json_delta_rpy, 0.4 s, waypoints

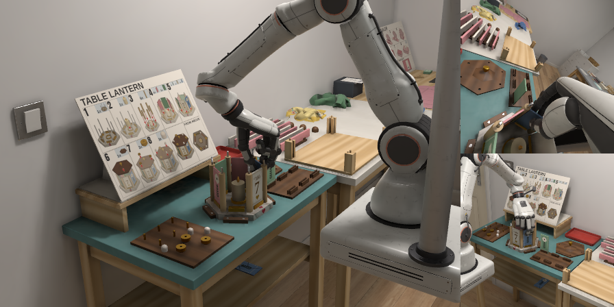R 514 -47 121, -2 -1 -100, -49 -87 2, 7, tips 20 52 177, 32 80 178, 8 81 178, -14 58 84, -30 54 79. Base. Camera -338 1160 720, 58 -73 -35, -79 -61 -3

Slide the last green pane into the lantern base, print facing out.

{"arm": {"position": {"x": 0.4, "y": -0.2, "z": 31.4}, "grip": 0.19, "thumb": {"thumb_x": 1.1, "thumb_y": -10.5, "thumb_z": 0.0}, "index": {"index_x": 1.2, "index_y": 10.6, "index_z": 0.0}, "middle": {"middle_x": 0.8, "middle_y": 10.6, "middle_z": 0.0}, "ring": {"ring_x": 0.0, "ring_y": -1.0, "ring_z": 10.0}, "little": {"little_x": 1.0, "little_y": 0.0, "little_z": 3.0}}}
